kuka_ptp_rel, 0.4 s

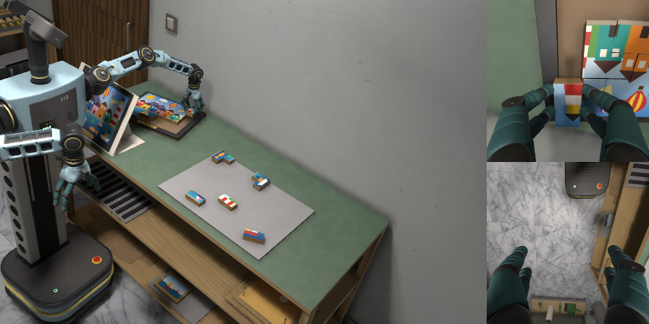R joints 113 48 -97 101 -73 97 144, 461 -191 290, 0 0 -100, 0 100 0, 112, tips 19 -66 131, 19 66 131, -19 66 131, -19 -66 131. L joints 54 101 -99 45 -51 64 125, 149 782 65, 0 2 -100, -98 -18 -1, 34, tips 18 25 131, 19 -25 131, -19 -26 131, -19 25 131. Torso joints 700. Base. Camera 1386 -871 1301, -38 71 -59, 82 56 15

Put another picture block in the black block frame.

L: PTP_REL {A1 -0.17, A2 -1.45, A3 -2.27, A4 -1.40, A5 2.44, A6 -1.15, A7 -1.08}
L: GRIP(19.5)
